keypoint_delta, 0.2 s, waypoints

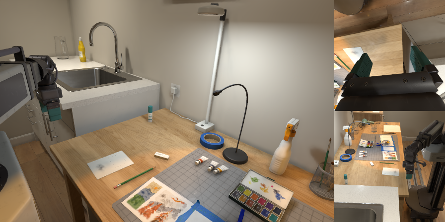R -434 328 677, 0 100 0, -70 0 71, 94. Camera 502, 2 40 92, 100 -5 0

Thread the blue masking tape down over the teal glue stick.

R500522500
